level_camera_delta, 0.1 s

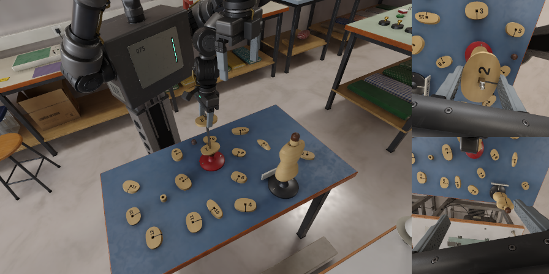R 57 275 525, 0 100 0, 71 0 70, 110. L -61 545 640, -13 99 -6, -42 0 91, 58. Base. Camera 809, -8 71 70, 99 11 0

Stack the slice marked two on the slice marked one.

R501500500500500500500 L502519501490500519496 B500500500
